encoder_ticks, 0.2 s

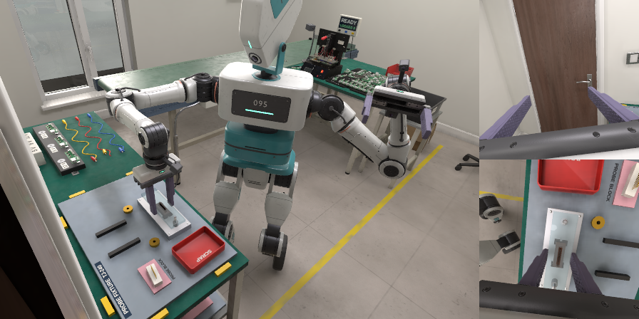R joints 88 47 -83 99 -90 96 -4, 475 -232 57, 0 0 -100, 83 -56 0, 49. L joints 19 55 59 144 -96 90 22, 371 363 405, 98 -20 -7, -19 -98 2, 128. Torso joints 266. Base. Camera 1069 112 716, -80 -15 -58, -23 97 7
3047,2583,1108,3175,1018,3141,2004,49,2267,2669,2724,3683,952,3073,2296,128,266,0,0,2048

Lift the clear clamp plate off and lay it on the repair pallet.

3052,2582,1111,3175,1022,3146,2005,40,2267,2669,2725,3683,952,3073,2295,128,266,0,0,2048
